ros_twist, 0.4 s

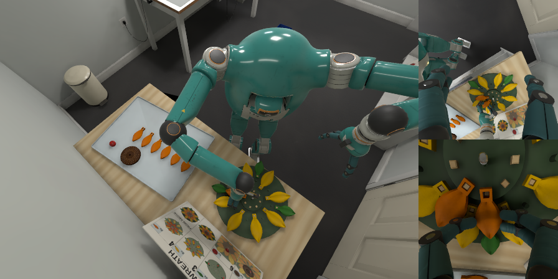R 488 -97 803, -1 -6 -100, 98 -21 0, 36, tips 0 -27 130, 12 25 130, -12 26 131. L 359 223 1059, 0 1 -100, 93 36 0, 126, tips 0 75 145, 12 -74 147, -12 -74 147. Base. Camera 651 -150 1711, -42 -10 -90, -13 99 -5

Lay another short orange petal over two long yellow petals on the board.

right_twist: {linear: {x: 0.002, y: -0.001, z: 0.003}, angular: {x: 0.00, y: 0.00, z: 0.00}}
right_gripper: {position: 0.042}
right_thumb: {thumb_x: 0.000, thumb_y: -0.016, thumb_z: 0.002}
right_index: {index_x: 0.000, index_y: 0.014, index_z: 0.001}
right_middle: {middle_x: 0.000, middle_y: 0.015, middle_z: 0.003}
left_twist: {linear: {x: 0.000, y: 0.000, z: 0.000}, angular: {x: 0.00, y: 0.00, z: 0.00}}
left_gripper: {position: 0.126}
left_thumb: {thumb_x: 0.000, thumb_y: 0.000, thumb_z: 0.000}
left_index: {index_x: 0.000, index_y: 0.000, index_z: 0.000}
left_middle: {middle_x: 0.000, middle_y: 0.000, middle_z: 0.000}
cmd_vel: {linear: {x: 0.000, y: 0.000}, angular: {z: 0.000}}
